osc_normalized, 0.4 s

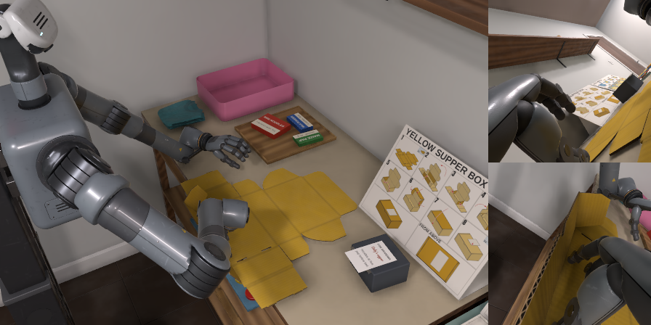R 419 -55 14, 1 1 -100, 12 99 1, 71, tips 17 -13 122, 29 105 124, 6 44 75, -13 40 67. L 613 202 66, 50 -69 -53, -15 54 -83, 54, tips 17 -12 124, 27 -82 125, 6 -82 124, -16 -82 121. Base. Camera 38 -1065 1123, 34 72 -61, 88 -46 -6

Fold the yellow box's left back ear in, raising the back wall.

[-0.008, 0.001, -0.030, 0.000, 0.000, 0.000, -0.47, 0.000, 0.000, 0.000, 0.000, 0.000, 0.000, 0.000, 0.000, 0.000, 0.000, 0.000, 0.000, 0.000, 0.000, 0.000, 0.000, 0.000, 0.000, -0.12, 0.000, 0.000, 0.000, 0.000, 0.000, 0.000, 0.000, 0.000, 0.000, 0.000, 0.000, 0.000, 0.000, 0.000, 0.000]
